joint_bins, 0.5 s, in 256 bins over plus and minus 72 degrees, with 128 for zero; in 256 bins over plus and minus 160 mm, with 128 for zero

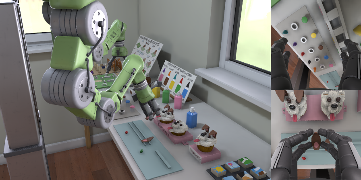R joints -47 -28 59 77 127 116 -84, 400 52 105, 34 0 -94, -1 -100 0, 9, tips 19 -12 145, 18 12 145, -18 18 146, -18 -17 146. L joints 46 2 66 41 126 140 -130, 415 539 167, 0 0 -100, 86 -50 0, 126, tips 18 74 147, 18 -74 147, -18 -74 147, -18 74 147. Torso joints 790. Base. Camera -33 -890 639, 33 87 -37, 93 -36 -2

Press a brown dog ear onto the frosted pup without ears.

120 122 111 143 112 84 162 18 128 128 128 128 128 128 128 128 128 128 128 128 128 128 128 128 128 128 128 255 128 128 128 128 128 128 128 128 128 128 128 128 128 128 128 128
